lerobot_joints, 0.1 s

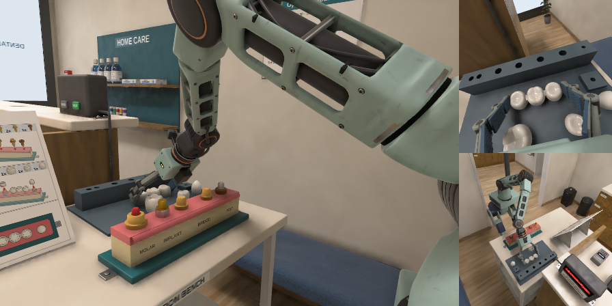R joints -4 55 -43 93 109 35 84, 712 -264 31, 69 -12 -71, -17 -99 0, 116. Torso joints 348. Camera 130 314 315, 49 -85 -20, -86 -50 4
{"j1.pos": -4.0, "j2.pos": 54.8, "j3.pos": -43.1, "j4.pos": 92.6, "j5.pos": 108.8, "j6.pos": 34.9, "j7.pos": 84.1, "grip.pos": 84, "t1.pos": 347.5}

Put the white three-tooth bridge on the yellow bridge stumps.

{"j1.pos": -4.2, "j2.pos": 54.2, "j3.pos": -43.3, "j4.pos": 92.7, "j5.pos": 107.9, "j6.pos": 34.8, "j7.pos": 84.8, "grip.pos": 77, "t1.pos": 347.6}
